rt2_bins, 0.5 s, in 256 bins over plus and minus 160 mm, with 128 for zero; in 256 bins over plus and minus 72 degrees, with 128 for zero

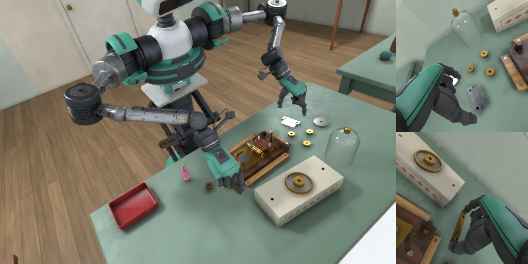R 596 -165 73, -1 -1 -100, 100 0 -1, 46, tips 15 4 125, 15 86 125, 6 45 63, -10 42 56, -22 42 51. L 481 252 69, 0 0 -100, -98 -22 0, 59, tips 15 3 124, 15 -98 125, 6 -44 75, -10 -40 66, -21 -39 60. Base. Camera 966 -426 674, -68 35 -64, 56 81 -16

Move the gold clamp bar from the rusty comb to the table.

0 136 105 87 128 128 128 173 128 128 128 128 128 128 128 128 128 128 128 128 128 128 128 128 128 128 128 128 128 99 128 128 128 128 128 128 128 128 128 128 128 128 128 128 128 128 128 128
